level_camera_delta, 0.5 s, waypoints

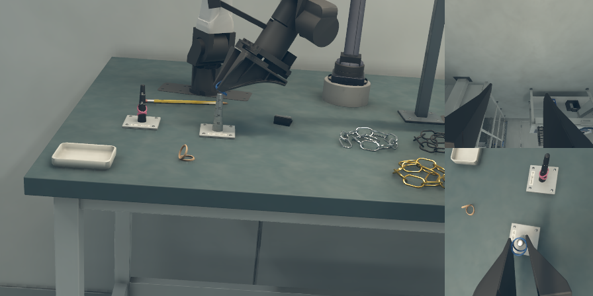R 19 320 1154, -48 86 -18, -32 2 95, 21. L 472 296 771, -5 89 -46, 97 -7 -23, 75. Camera 412, 2 36 93, 100 -7 0

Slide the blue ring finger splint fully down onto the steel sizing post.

R499530500500500500497 L500500500
